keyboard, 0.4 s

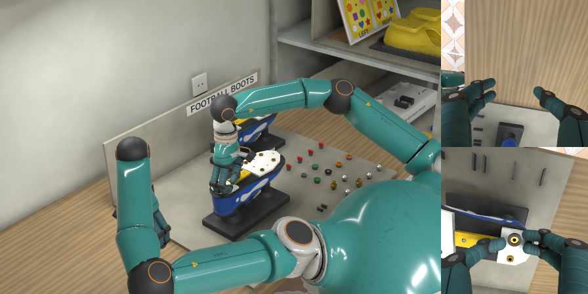R -25 923 1371, 1 100 0, -49 0 -87, 23, tips 0 -21 129, 12 19 130, -12 19 131. L -219 899 1138, 1 100 1, -82 0 58, 62, tips 0 40 145, 12 -39 146, -12 -39 147. Base. Camera 1076, -3 50 86, 100 5 0

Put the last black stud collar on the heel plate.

R> d1 r8 w1 z3
